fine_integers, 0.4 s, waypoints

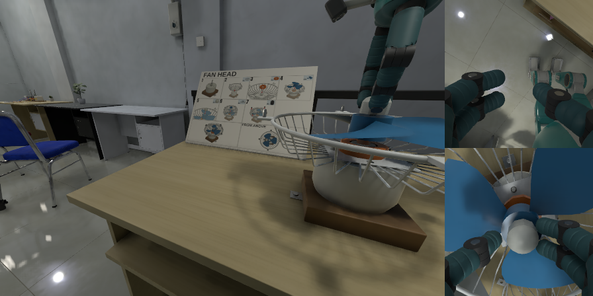R 387 -247 184, 0 0 -100, 72 -70 0, 31, tips 0 -25 145, 12 24 146, -12 24 146. L 351 254 295, 0 0 -100, 1 -100 0, 25, tips 0 22 145, 12 -21 146, -12 -21 146. Base. Camera 188 -11 194, 93 -11 -34, -12 -99 0
38665,-24726,18386,28905,12240,-6,3123,0,-2463,14529,1151,2359,14613,-1151,2381,14598,35058,25407,29455,-31404,-106,48,2541,0,2180,14522,1152,-2070,14608,-1151,-2072,14611,0,0,0

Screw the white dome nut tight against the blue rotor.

38641,-24924,18386,20366,23908,-8,3095,0,-2474,14526,1152,2370,14607,-1151,2386,14591,35080,25494,29340,-31449,-203,76,2553,0,2111,14579,1151,-2079,14603,-1152,-2081,14605,2,-44,7
